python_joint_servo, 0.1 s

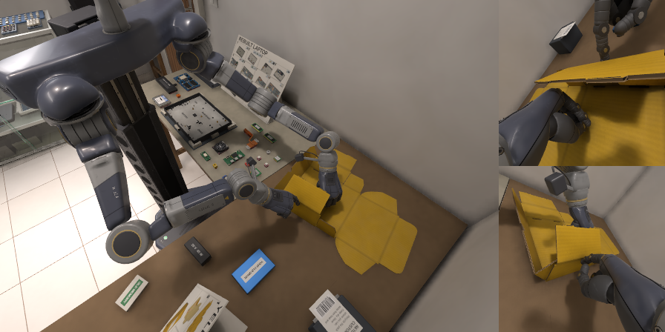R joints 29 56 -86 87 40 -55 31, 531 -3 77, 1 8 -100, 85 52 5, 0, tips 33 78 94, 30 111 121, 5 40 64, -10 37 59, -22 37 55. L joints 20 54 -50 41 68 -59 -55, 643 133 16, 1 0 -100, -57 82 -1, 0, tips 13 -46 122, 22 -45 124, 5 -49 124, -12 -51 122, -28 -53 109. Torso joints 602. Base. Camera 648 -390 805, -32 53 -78, 87 50 -2
right.servo_j([0.513, 0.984, -1.500, 1.523, 0.705, -0.953, 0.537])
right.gripper.move(0.000)
right.move_thumb(0.033, 0.078, 0.094)
right.move_index(0.030, 0.111, 0.121)
right.move_middle(0.005, 0.040, 0.064)
right.move_ring(-0.010, 0.037, 0.059)
right.move_little(-0.022, 0.037, 0.055)
left.servo_j([0.344, 0.940, -0.869, 0.722, 1.185, -1.030, -0.951])
left.gripper.move(0.000)
left.move_thumb(0.013, -0.046, 0.122)
left.move_index(0.022, -0.045, 0.124)
left.move_middle(0.005, -0.049, 0.124)
left.move_ring(-0.012, -0.051, 0.122)
left.move_little(-0.028, -0.053, 0.109)
torso.move(0.602)
base.move(0.000, 0.000, 0.000)

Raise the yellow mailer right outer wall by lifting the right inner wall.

right.servo_j([0.541, 1.024, -1.468, 1.574, 0.758, -1.004, 0.516])
right.move_thumb(0.033, 0.077, 0.094)
right.move_index(0.031, 0.114, 0.120)
right.move_little(-0.021, 0.037, 0.055)
left.servo_j([0.330, 0.932, -0.868, 0.684, 1.192, -1.017, -0.974])
left.move_thumb(0.019, -0.071, 0.109)
left.move_index(0.020, -0.034, 0.118)
left.move_middle(0.004, -0.042, 0.121)
